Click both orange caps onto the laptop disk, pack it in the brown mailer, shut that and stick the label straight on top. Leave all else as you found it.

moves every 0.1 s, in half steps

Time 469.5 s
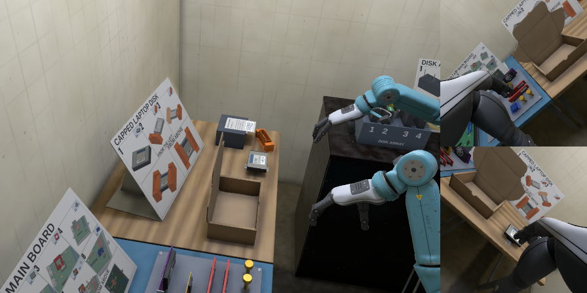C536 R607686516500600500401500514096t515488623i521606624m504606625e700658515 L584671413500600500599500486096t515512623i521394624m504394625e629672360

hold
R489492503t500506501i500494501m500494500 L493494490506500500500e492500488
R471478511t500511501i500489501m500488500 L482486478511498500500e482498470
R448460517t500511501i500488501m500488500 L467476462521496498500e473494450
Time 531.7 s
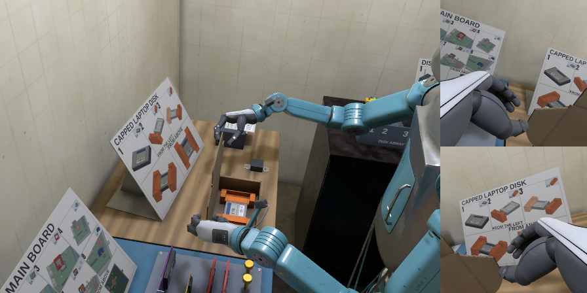C536 R519695522462550422410500543025t515527625i521567625m504567625e631681543 L507695432484550585598500518025t515473625i521433625m504434625e601694365

R500500459i500495500m500495500 L502500542500502500500t500494500i500504500m500505500
R498500458t500506500i500495500m500495500 L504500542t500495500i500505500m500505500
R496500469t500505500i500495500m500495500 L504500531t500495500i500505500m500505500
R499500483t500505500i500495500m500495500 L503500517t500495500i500505500m500505500
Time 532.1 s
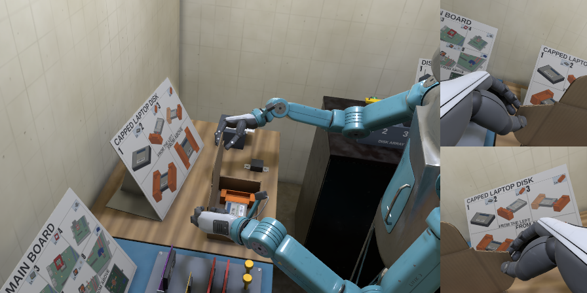C536 R519695515462550422410500544012t515534625i521561626m504561625e631683541 L508695439485550585599500517014t515467625i521438625m504439625e600695371

R500500492t500505500i500494500m500495500 Lt500495500i500505500m500505500
Rt500505500i500494500m500495500 L500500500t500495500i500505500m500505500
Rt500506500i500494500m500494500 Lt500495500i500505500m500506500
Rt500503499i500498499m500499499 Lt499500500i500505500m500501500
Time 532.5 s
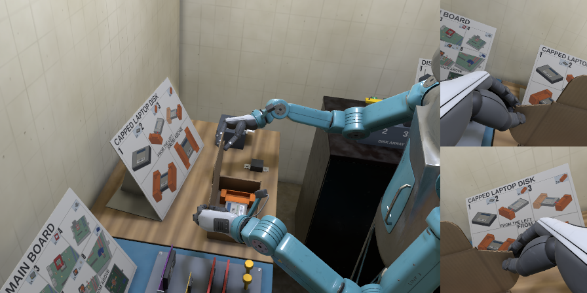C536 R519695513462550422410500544002t515539625i521554626m504556626e631683540 L508695441485550585599500517003t515462625i521444626m504444626e600696371

Rt501507497i500497498m500498498 Lt500497499i500503500m500502499
Lt500493498i500502499m500503498
Rt501509497i500495498m500495498 Lt501490497i500502498m500504498
Rt501508498
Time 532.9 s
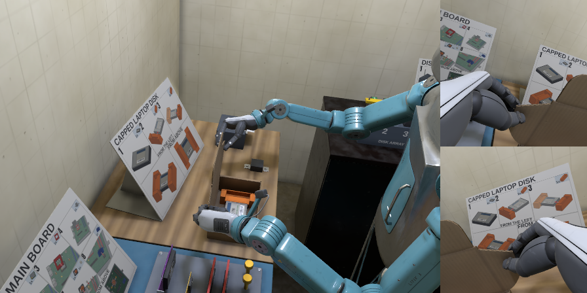C536 R519695513462550422410500544000t515540624i521554625m504556625e631683540 L508695441485550585599500517000t515461625i521447625m504445626e600696371

Li500503499m500505498
hold
hold
Le489486474
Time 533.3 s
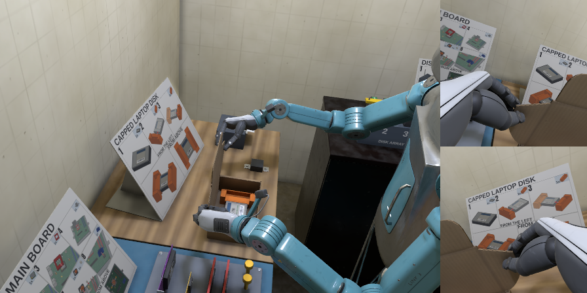C536 R519695513462550422410500544000t515540625i521553625m504556626e631683540 L508695441485550585599500517000t515461625i521447625m504445626e600696371

Le480472448
L500500500e474464443
Le473462447
Le473460450
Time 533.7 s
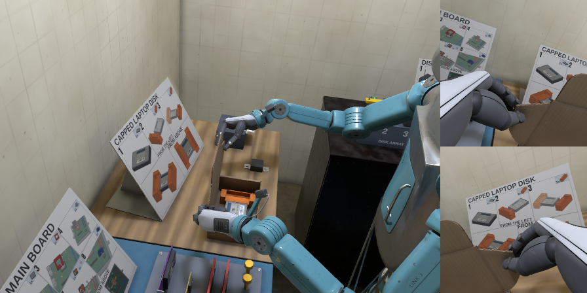C536 R519695513462550422410500544000t515540625i521553625m504556626e631683540 L508695441485550585599500517000t515461625i521447625m504445626e595689360

Le473460456
R506500500500506500500 L504500501500496500500e489478476
R511500497500514500500 L511502500500488500500e513510501
R520502494500522500500 L523502502500478500500e536538526
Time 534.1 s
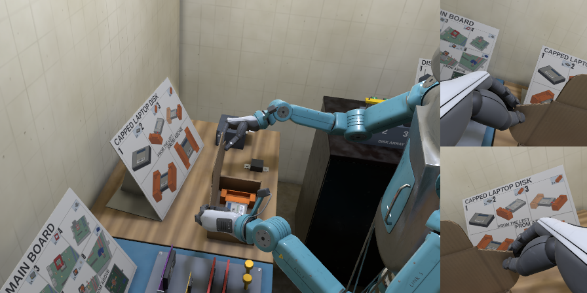C536 R520695513457550425413500550000t515540625i521553625m504556626e633685540 L509695441480550584597500523000t515461625i521447625m504445626e593685355

R528502488500530500500 L531502504501470501500
R530502482499534501500 L534502507501466501500
R532502478499536501500 L536502511501464501500
R530502471499534501500e533542432 L537504518501466501500
